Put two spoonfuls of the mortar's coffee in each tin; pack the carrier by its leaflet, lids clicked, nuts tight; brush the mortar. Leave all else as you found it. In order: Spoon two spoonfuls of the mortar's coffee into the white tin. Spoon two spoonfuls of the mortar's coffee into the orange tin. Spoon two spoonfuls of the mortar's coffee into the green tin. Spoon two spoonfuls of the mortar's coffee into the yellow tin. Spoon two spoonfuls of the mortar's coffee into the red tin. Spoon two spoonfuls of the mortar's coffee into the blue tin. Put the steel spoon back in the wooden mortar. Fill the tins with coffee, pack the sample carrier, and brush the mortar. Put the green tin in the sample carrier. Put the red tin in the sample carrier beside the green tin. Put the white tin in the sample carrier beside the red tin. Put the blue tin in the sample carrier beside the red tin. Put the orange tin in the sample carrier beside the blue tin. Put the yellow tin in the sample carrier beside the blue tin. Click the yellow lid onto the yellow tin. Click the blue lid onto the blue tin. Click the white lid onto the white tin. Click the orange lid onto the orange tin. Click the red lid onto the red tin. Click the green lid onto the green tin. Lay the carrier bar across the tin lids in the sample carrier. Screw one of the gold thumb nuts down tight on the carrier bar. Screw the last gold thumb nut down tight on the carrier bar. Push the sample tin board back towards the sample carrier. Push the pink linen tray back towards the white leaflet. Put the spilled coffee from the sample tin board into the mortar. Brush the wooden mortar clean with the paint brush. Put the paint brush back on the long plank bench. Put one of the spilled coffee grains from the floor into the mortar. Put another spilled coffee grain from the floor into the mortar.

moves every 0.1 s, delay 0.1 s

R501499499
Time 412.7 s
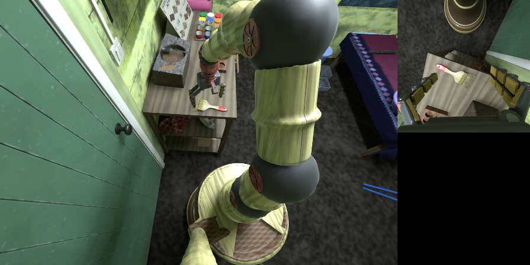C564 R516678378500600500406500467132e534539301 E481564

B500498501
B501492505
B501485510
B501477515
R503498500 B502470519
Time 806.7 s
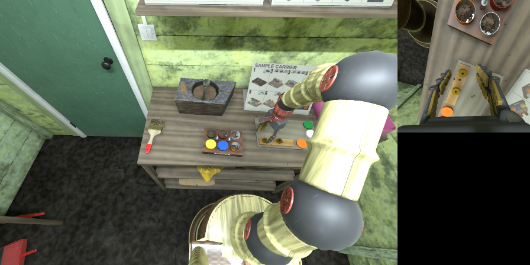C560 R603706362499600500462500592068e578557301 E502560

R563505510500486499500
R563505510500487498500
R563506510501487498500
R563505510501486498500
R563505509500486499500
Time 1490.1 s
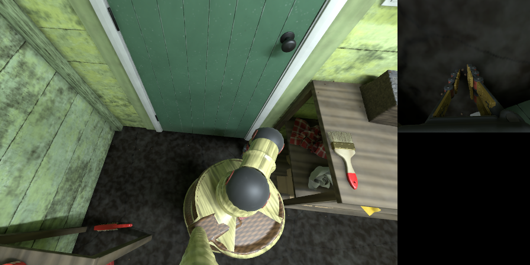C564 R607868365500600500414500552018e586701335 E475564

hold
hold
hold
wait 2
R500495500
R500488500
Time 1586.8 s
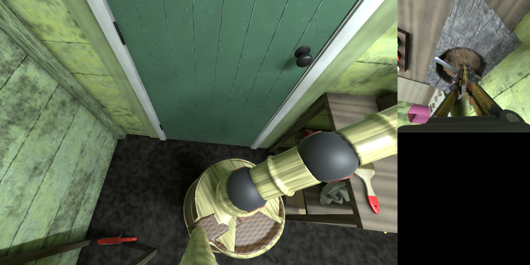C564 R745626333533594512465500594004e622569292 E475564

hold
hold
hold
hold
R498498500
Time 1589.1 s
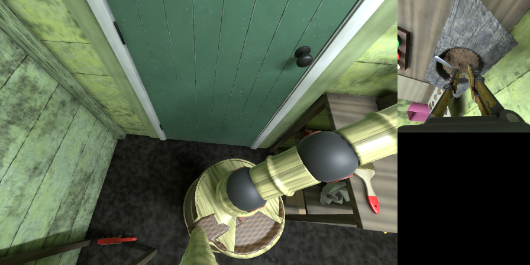C564 R742622334531594513458501591024e620566292 E475564

R458497508494471506500
R453501509493466507500
R453505509493464507500
R453506508492462507500
R454506507492460505500
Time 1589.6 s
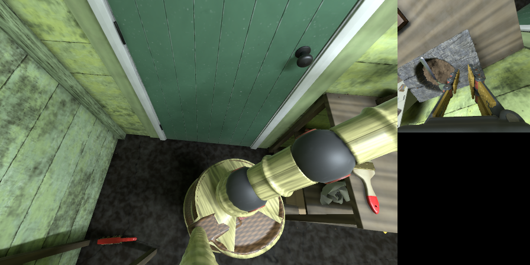C564 R718623338511598514413503549024e612558292 E475564

R455505507493458503500
R456506506493456502500
R458507505493454501500
R461510505493453500500
R464513504494453499500
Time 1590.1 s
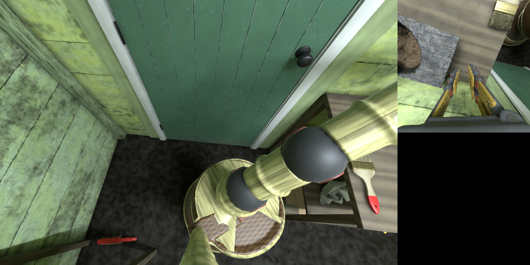C564 R696628342501600505406503467024e600550294 E475564

R472521504495453499500
R481529504496454498500
R491540504496454497500
R497544505498457497500
R499546503499470498500
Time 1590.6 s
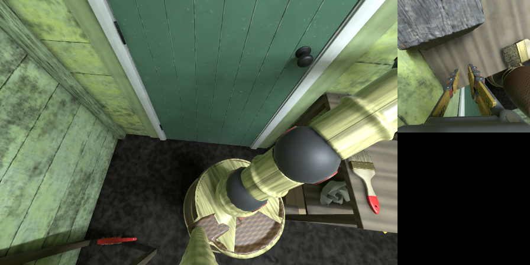C564 R688646345504600499464500407024e596550296 E475564

R500543501500484499500
R499533499500493499500
R499521499
R499509499
hold
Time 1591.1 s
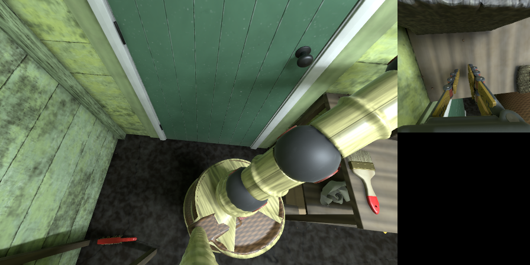C564 R687662345505600499479500402024e598554298 E475564

hold
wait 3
R500498498
hold
hold
R500498499
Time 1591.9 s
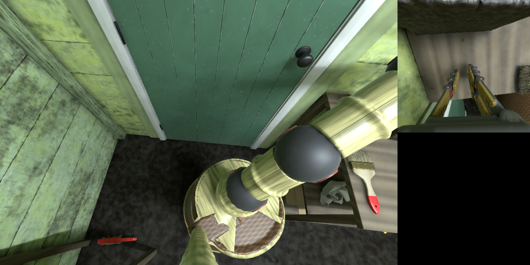C564 R688662345505600499479500402024e599554298 E475564

hold
R501498499
R506500497
R514501495
R523503494
R529504493
R531505492
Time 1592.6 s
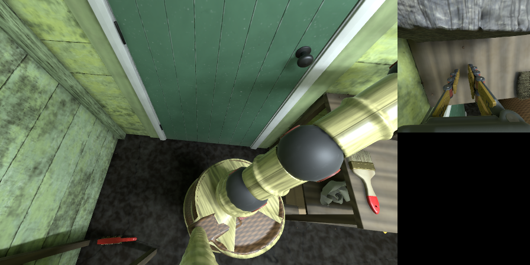C564 R694663344505600499479500402024e603557299 E475564

R529504492
R520506494
R510507497
R503506498
R500505499
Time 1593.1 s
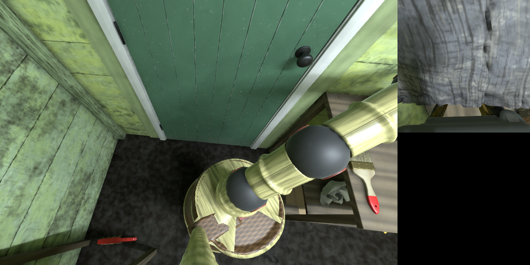C564 R706668341505600499479500402024e612565299 E475564

hold
R500504499500500500500
hold
hold
R500504499500500499483
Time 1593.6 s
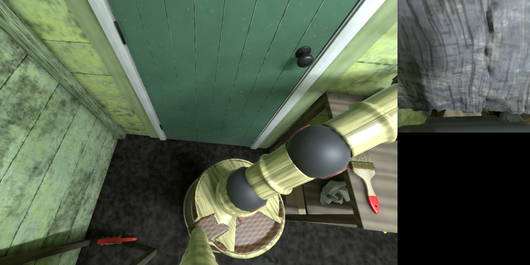C564 R707668341504600499479500402024e614566300 E475564

hold
hold
hold
hold
R500504500501500499500
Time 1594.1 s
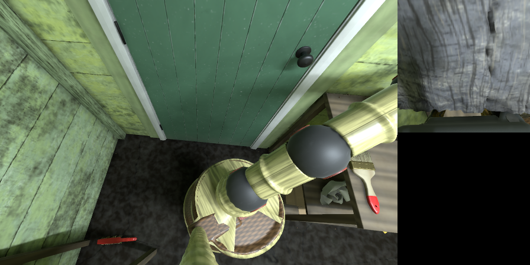C564 R707668341504600498479499402021e614566300 E475564

hold
hold
R498499500
R498494500
R490486502
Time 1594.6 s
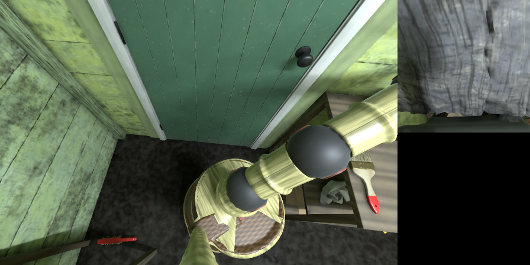C564 R707668341505600498479499402003e613565300 E475564

R478477504
R469473505
R466474506
R471479505
R480486503
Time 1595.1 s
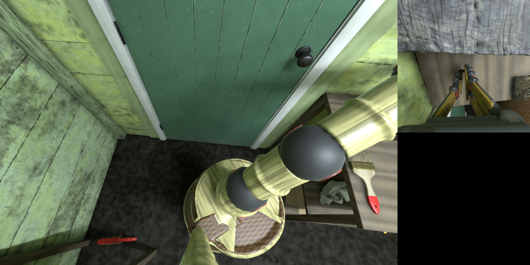C564 R695658343506600499479500402003e603556298 E475564

R489492502
hold
R499498499
hold
hold
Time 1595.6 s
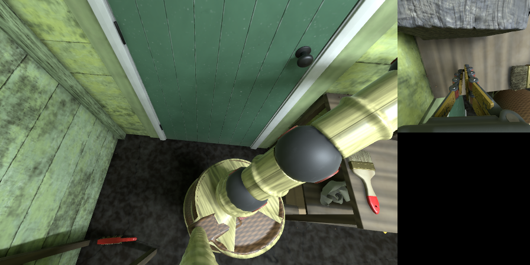C564 R690654345505600499479500402003e598553297 E475564

hold
R499493498500504500500
R498486498501510501500
R497474497501518502500
R497465496501526502500
R499456495502534502500
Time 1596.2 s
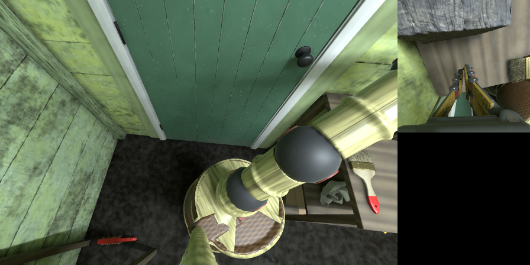C564 R689649344504600499464500407003e597551296 E475564

R502454495502540503500
R511461494503543503500
R520473495504543503500
R529483494505544502500
R535489495506544501500
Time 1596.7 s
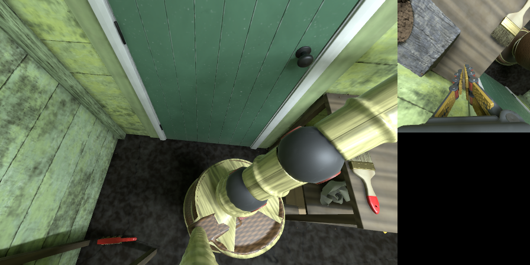C564 R694628342500600503411501455003e599550294 E475564

R537491494506543500500
R538491494506542500500
R538492493507540498500
R539493493507538497500
R540493492507537495500
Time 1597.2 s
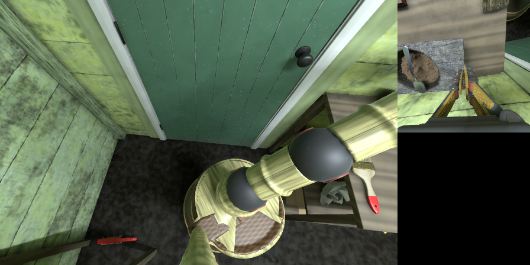C564 R716624339508599513409502541003e613559292 E475564

R542494492507535494500
R542495491507533493500
R542496491507532492500
R536500492506528492500
R528504493504522494500
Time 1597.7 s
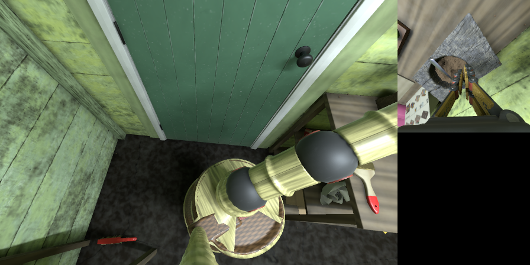C564 R736621335525596515447501585003e619565292 E475564

R515510496502512496500
R504512499
R498508500
hold
hold
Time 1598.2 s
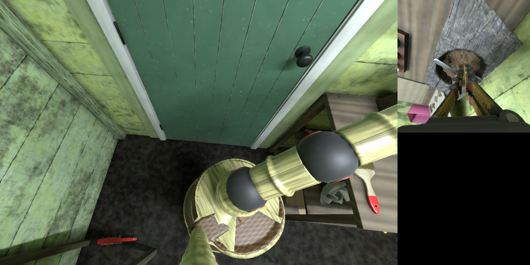C564 R744626333534593513465500594003e621567292 E475564

R499499499500500500500
R499499499500500500521
hold
hold
hold
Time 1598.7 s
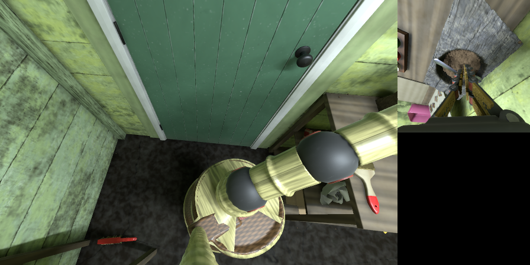C564 R744626333534593513465500594005e621567292 E475564

hold
hold
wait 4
R498499500
hold
R498498500
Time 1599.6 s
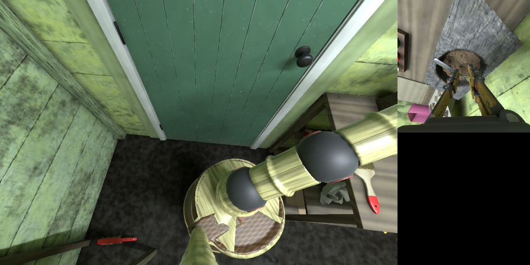C564 R744626333534593513465500594024e621567292 E475564

hold
hold
R499490500
R495483500
R478485503499497503500
R459492506497494506500
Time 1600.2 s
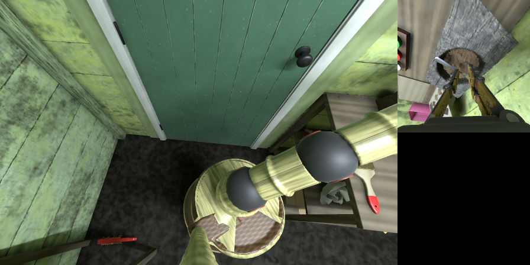C564 R742622333533593513465500593024e620566292 E475564

R445499509495492508500
R438503511495490509500
R435506511495490510500
R436509511495490510500
R443516511494490510500
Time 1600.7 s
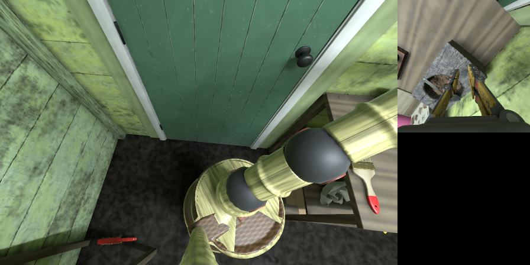C564 R709624339516598508448501585024e602551292 E475564

R452526512494490511500
R464542512494491510500
R476553511495492508500
R487557507497495505500
R495553502499498503500
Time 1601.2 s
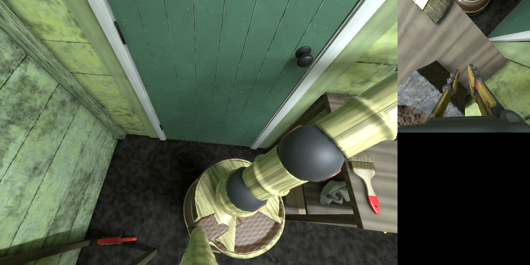C564 R693645345501600500436501577024e600552296 E475564

R497538499
R498522499
R499509499
hold
hold
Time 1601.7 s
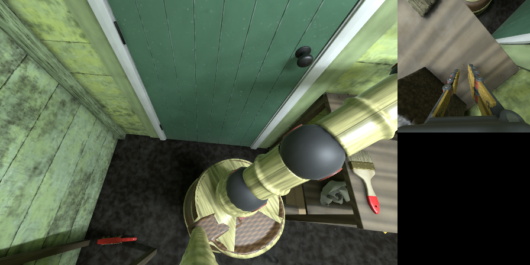C564 R692661345499600500435500576024e604557299 E475564

hold
hold
hold
R500498499
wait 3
R499504497
R499511496
R499515496
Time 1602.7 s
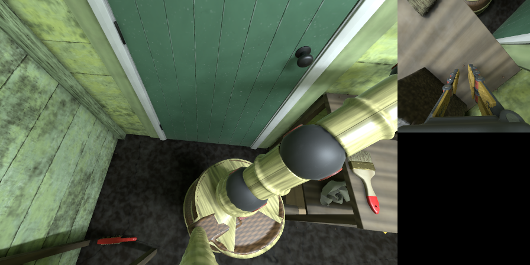C564 R692662345499600500435500576024e604557299 E475564

R499515497
R498511498
R499506499
hold
hold
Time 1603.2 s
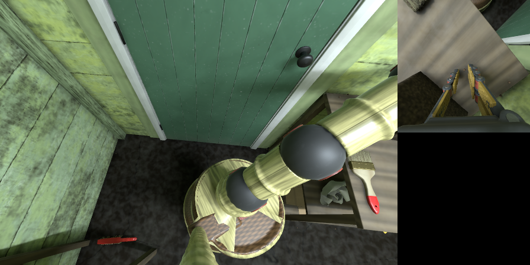C564 R692668344500600500435500576024e606559300 E475564

R499501499500500500482
hold
hold
hold
hold
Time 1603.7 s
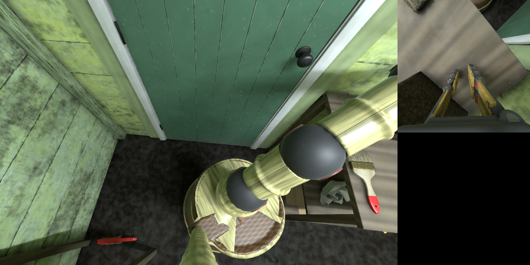C564 R692668344500600500435500576020e605559300 E475564

hold
hold
R499499500
R499496500
R499490500
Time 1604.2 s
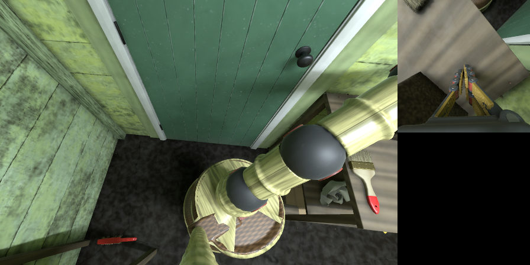C564 R692669344500600500435500576003e605559300 E475564

R500475499
R500457499
R500445498
R501440498
R508440496502502498500
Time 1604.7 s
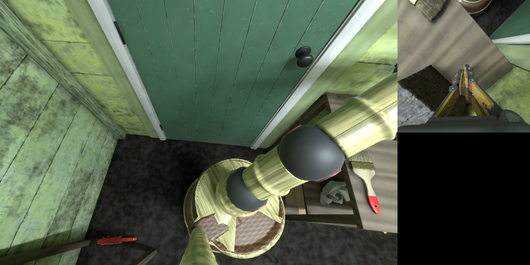C564 R692646344500600500435500576003e601553297 E475564

R518443492504505496500
R529452488505508494500
R540464487505509492500
R550477488505510491500
R557487488505510490500
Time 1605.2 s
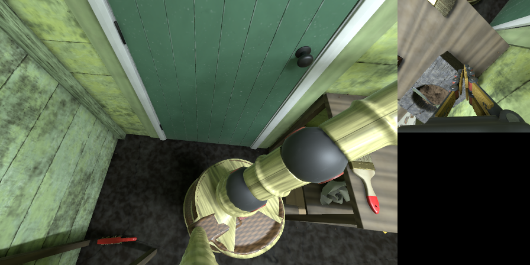C564 R710623339513599508447500585003e604552293 E475564

R561494488505510490500
R562495489506511490500
R557498490505510490500
R549501491504508490500
R534506494503506493500
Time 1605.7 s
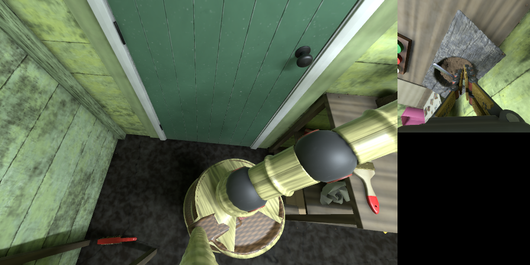C564 R740622333530594512463500593003e619566292 E475564

R515512497
R503512499
hold
hold
R499499500500500499500
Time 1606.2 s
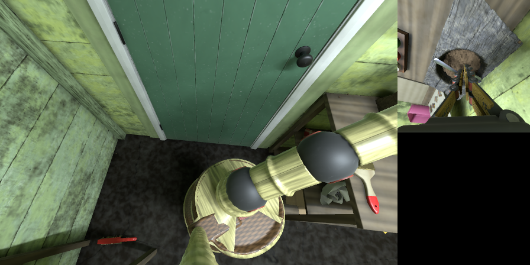C564 R745626333533593513465500594003e621568292 E475564

hold
hold
R498498499500500500521
hold
hold
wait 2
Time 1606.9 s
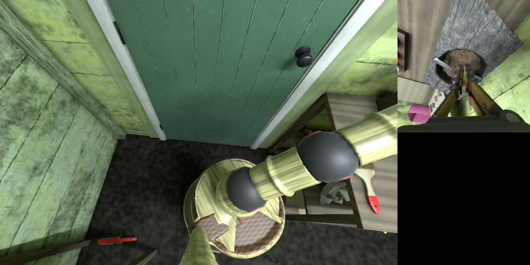C564 R745626333534593513465500594003e621567292 E475564

R499498500
hold
hold
hold
hold
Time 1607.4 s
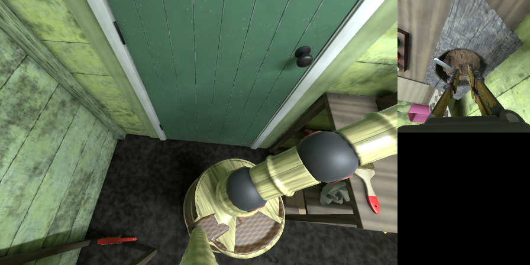C564 R745626333534593512465500594024e621568292 E475564

hold
hold
R498498500
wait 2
R498499500
hold
R498498499
R493494498500500501500
